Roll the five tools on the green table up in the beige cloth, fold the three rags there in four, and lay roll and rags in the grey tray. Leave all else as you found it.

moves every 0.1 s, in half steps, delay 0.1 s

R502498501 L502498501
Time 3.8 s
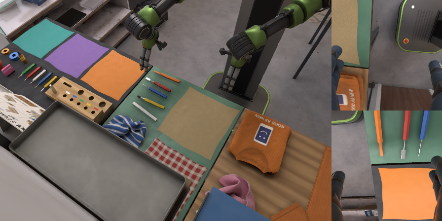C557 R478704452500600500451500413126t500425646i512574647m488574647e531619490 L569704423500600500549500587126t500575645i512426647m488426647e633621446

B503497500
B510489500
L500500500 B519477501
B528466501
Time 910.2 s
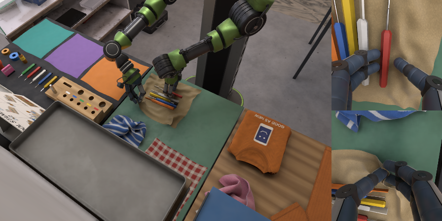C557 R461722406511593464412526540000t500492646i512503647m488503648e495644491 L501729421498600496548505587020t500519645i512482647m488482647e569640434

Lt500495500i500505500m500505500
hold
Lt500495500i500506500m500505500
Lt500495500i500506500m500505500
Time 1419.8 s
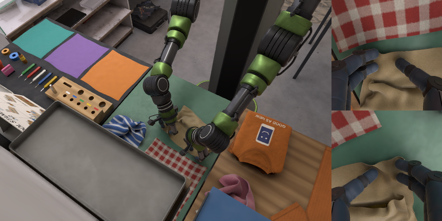C557 R496730372499600501443499582024t500479645i512519646m488520646e515648463 L523729344502600498435503576021t500520645i512481647m488482647e583632389

R503504502t500503501i500495500m500496500 L502506504t500501501i500505500m500506500
Rt500504500i500495500m500496500 L502506504i500505500m500506500
R503506502t500505500i500495500m500496500 Li500505500m500506500
R503506502t500505500i500495500m500496500 L502506507i500505500m500506500
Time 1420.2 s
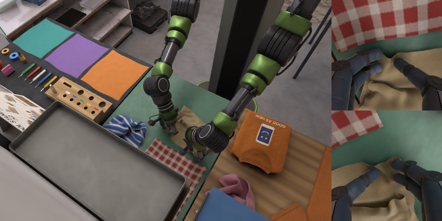C557 R496729371499600501443499582016t500481645i512514647m488516646e515648463 L523729344502600498435503576015t500519645i512486647m488488647e583632390

R502506501i500495500m500496500 Li500505500m500506500
R502506501t500499500i500495500m500496500 L502506507i500505500m500506500
R502506501i500495500m500495500 L501506506i500505500m500506500
Ri500495500m500495500 L500506507i500505500m500506500
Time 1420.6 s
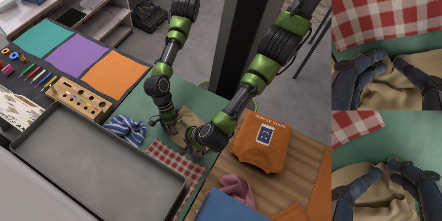C557 R497729371499600501443499582010t500483645i512509647m488512647e515648462 L523729345503600497435504576008t500519645i512492647m488495647e583632390

R503506500i500495500m500495500 Li500506500m500505500
Ri500495500m500495500 Li500506500
Ri500495500m500495500 L502506507t500500501i500501499m500502499
Ri500496500m500495500 Lt500494498i500504497m500505497
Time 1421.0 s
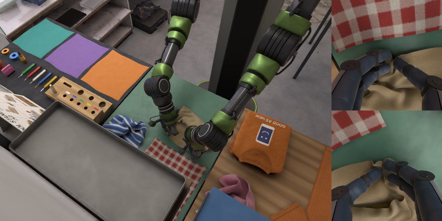C557 R497730371499600501443498582004t500483645i512503646m488506646e515648462 L522729345503600497435504576002t500518645i512498647m488499647e583632390

Rm500495500 Lt500489496i500507496m500509495
Rm500495500 L503506502t500486494i500510495m500511494
Rt500504499i500497499m500497499 Lt500487495
Rt500510497i500493497m500494497
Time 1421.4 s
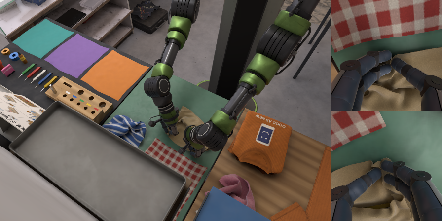C557 R497730371499600501443498582000t500483645i512500646m488501646e515648462 L522730345503600497435504576000t500515644i512498645m488501646e583632390

Rt500514495i500489495m500491495
R502504504
Rt500513495 L503504502499500502500
R504500505496498505500 L505500504498502506500
